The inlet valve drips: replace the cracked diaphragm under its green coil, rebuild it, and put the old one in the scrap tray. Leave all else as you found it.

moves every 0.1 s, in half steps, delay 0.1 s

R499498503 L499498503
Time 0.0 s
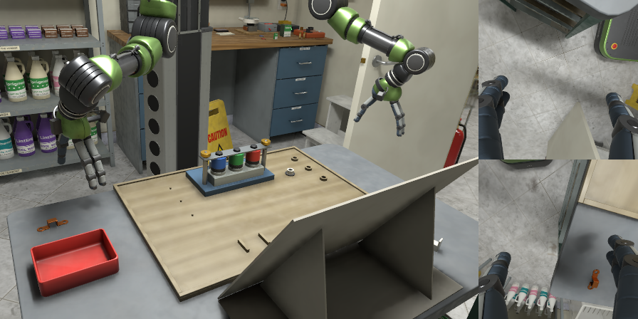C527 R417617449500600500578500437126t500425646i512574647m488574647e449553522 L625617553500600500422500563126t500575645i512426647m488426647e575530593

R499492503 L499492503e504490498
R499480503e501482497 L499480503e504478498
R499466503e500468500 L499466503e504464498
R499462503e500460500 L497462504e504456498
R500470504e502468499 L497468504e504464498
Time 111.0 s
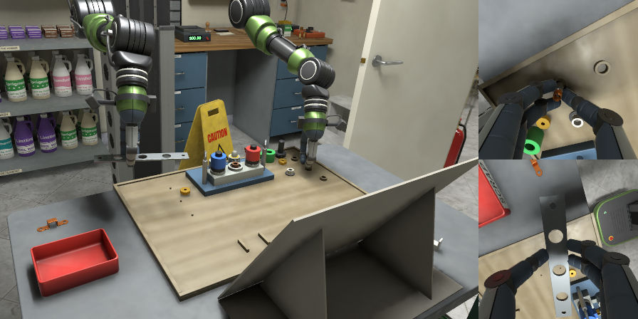C527 R451598435491600503474494596022t500480645i512519646m488518646e408545526 L557624493502599512499512401002t500512645i512489648m488497644e511538573

Lt500505500i500493499m500491501
Li500495500m500491502
Lt500502501i500497500m500492502
L499488503t500501501
L499468503m500497501
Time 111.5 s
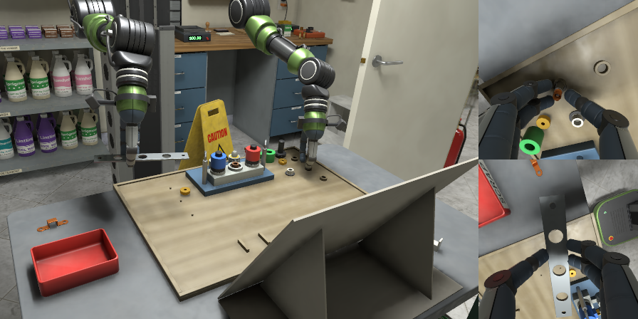C527 R451598435491600503474494596022t500480645i512519646m488518646e408545526 L557624493502599512499512401015t500517645i512483647m488487645e511538573

L496444502m500498501
L496426502498500501500
L484412495
L464404487496500502500
L435412475496500500500
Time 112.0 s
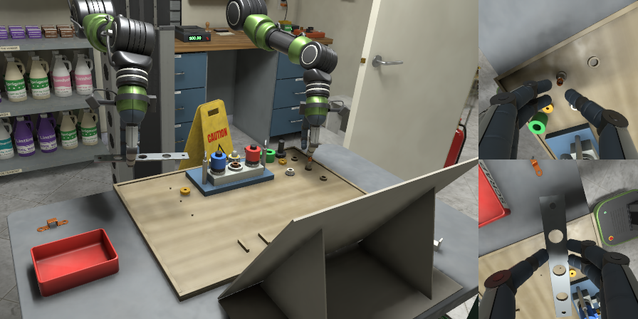C527 R451598435491600503474494596022t500480645i512519646m488518646e408545526 L557612493502599511499511401017t500518646i512483647m488484647e509541576

L412430464494500501500
L397450456
L390462451496500502500
L387466450496500502500
L387468450495500503500
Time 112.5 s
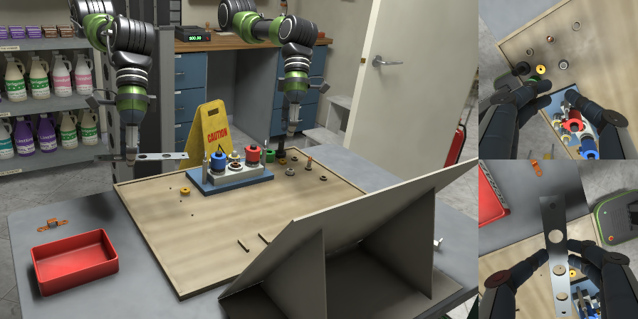C527 R451598435491600503474494596022t500480645i512519646m488518646e408545526 L538597484502600507499507400017t500518646i512483647m488484647e502543577

L387472450494500501500
L387480450494500501500
L399508457494500501500
L421550469494500501500
L450584481495500503500
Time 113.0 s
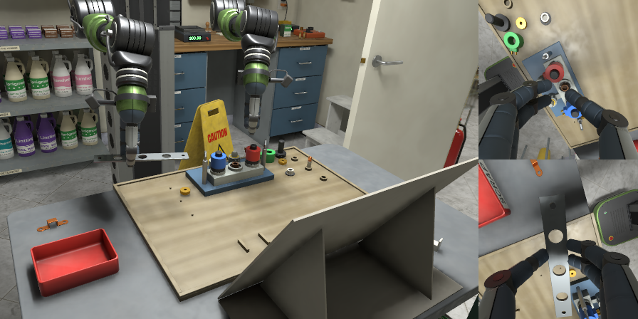C527 R451598435491600503474494596022t500480645i512519646m488518646e408545526 L514593472501600503499503400017t500518646i512483647m488484647e494542573

L476600492495500503500
L493590499
L500568504496500500500
L502538504
L500516504
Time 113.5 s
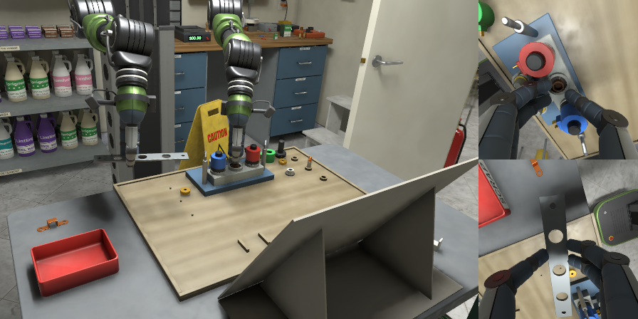C527 R451598435491600503474494596022t500480645i512519646m488518646e408545526 L507612469500600501499501400017t500518646i512483647m488484647e493541571

hold
hold
hold
L501498502t500496500i500505500m500504500
L503500501t500495500i500506500m500505500
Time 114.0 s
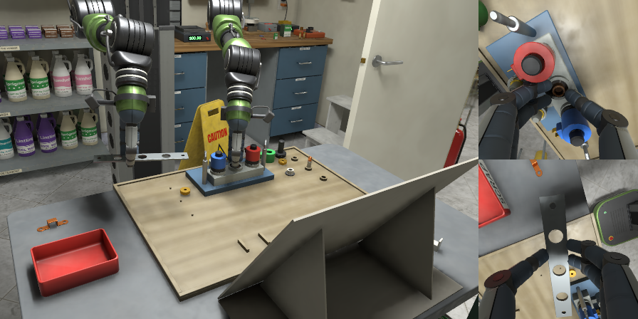C527 R451598435491600503474494596022t500480645i512519646m488518646e408545526 L507614469500600500499500400017t500518646i512483647m488484647e493541571

Lt500495500i500506500m500505500
L501498502t500495500i500506500m500506500
Lt500495500i500506500m500505500
Lt500499500i500506500m500506500
Lt500498499i500502499m500502499
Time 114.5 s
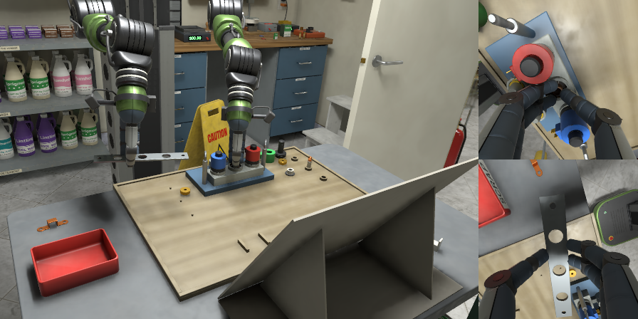C527 R451598435491600503474494596022t500480645i512519646m488518646e408545526 L508614469500600500499500400004t500511646i512491647m488491647e493541571

Rt500524489i500485494 Lt500493497i500506497m500506497
Lt500491496i500506497m500506497
Lt500492497
Lt500492497i500507497m500506497
Rt500522490i500483494
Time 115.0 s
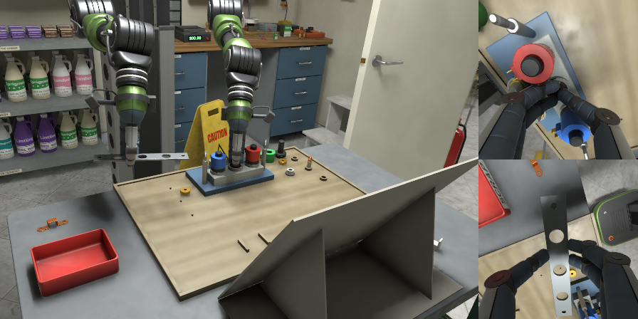C527 R451598435491600503474494596022t500480644i512520646m488519647e408545526 L507614469500600500499500400000t500508645i512493647m488493646e493541571

Lt500492497m500507497
L499496503t500491496i500508496m500508497
L499478503t500490496i500509496
L499452503500504500500t500492497i500508497m500507497
L494418501500508500500t500493497i500506497m500506497
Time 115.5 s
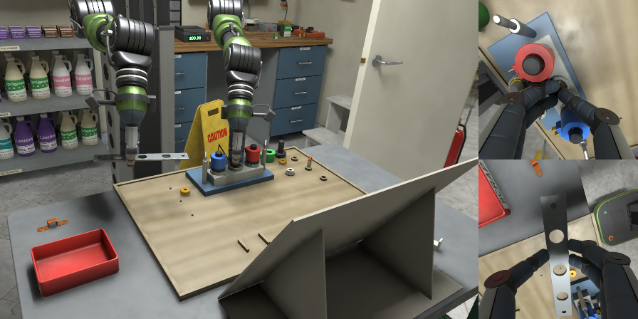C527 R451598435491600503474494596022t500480644i512520646m488519647e408545526 L507613469500600500499500400000t500508645i512493647m488493647e493541571

L483400502500514500500
L452408498500520500500i500507497
L423436494500524500500t500492496i500507497m500507497
L400484493501522502500t500491496i500508497m500508497
L393526492501520502500t500490496
